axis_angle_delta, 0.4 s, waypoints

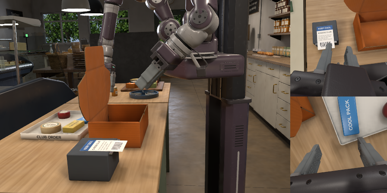R 394 -166 133, 14 26 -96, 86 -51 -2, 80. L 294 378 238, 64 -30 -71, -53 -84 -13, 30. Base. Camera 420 1082 351, -18 -96 -21, -98 19 -3

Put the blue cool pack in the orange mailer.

right position: 7.5 5.5 -3.9; rotation: 0.11 -0.99 0.03 1.0
left position: 0.1 0.0 0.0; rotation: -0.82 -0.40 -0.42 0.1
base: 0.0 0.0 0.0
